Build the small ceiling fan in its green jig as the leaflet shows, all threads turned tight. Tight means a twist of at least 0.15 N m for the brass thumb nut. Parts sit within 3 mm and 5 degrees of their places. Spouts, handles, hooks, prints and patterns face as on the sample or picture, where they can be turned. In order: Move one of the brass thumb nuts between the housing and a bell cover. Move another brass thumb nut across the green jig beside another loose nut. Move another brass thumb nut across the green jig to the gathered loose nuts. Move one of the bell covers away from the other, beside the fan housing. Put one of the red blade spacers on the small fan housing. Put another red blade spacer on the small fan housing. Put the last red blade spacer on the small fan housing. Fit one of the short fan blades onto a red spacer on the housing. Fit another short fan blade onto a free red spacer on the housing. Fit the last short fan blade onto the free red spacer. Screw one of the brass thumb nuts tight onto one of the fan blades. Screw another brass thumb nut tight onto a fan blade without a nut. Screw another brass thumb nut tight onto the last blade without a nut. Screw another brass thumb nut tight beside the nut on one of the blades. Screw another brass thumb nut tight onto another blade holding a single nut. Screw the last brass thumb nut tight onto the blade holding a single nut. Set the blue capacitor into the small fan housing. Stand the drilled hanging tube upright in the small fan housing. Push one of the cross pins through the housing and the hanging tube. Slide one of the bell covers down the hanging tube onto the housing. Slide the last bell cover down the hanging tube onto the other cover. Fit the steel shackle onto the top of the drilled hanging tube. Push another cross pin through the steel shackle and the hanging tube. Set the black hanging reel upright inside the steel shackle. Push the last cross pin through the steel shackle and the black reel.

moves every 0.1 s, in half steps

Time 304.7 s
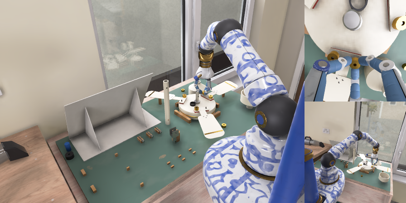C531 R559657527500600501465499594016t500484645i513508645m486508645e561559453

R500508500
hold
R500498500
hold
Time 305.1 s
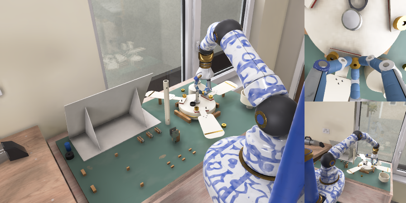C531 R559657527500600501465499594016t500484645i514508645m486508645e561559453

hold
hold
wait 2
R500500500500540500500t500511494i484491491m517491490
R500500500500582500500t500512494i483491490m519491489
